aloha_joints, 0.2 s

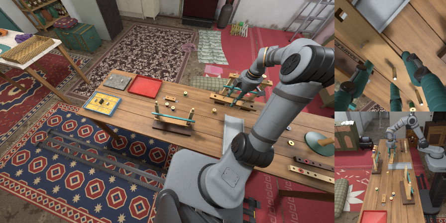R joints 26 -28 23 103 -17 64 -103, 555 -62 264, 0 0 -100, -100 5 0, 57. Torso joints 836. Base. Camera 4 191 854, 49 17 -86, 32 -95 0
[0.460, -0.482, 0.394, 1.791, -0.304, 1.116, -1.804, 0.44, 0.836, 0.000, 0.000, 0.000]

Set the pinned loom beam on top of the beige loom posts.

[0.396, -0.527, 0.298, 1.841, -0.326, 1.178, -1.728, 0.38, 0.836, 0.000, 0.000, 0.000]
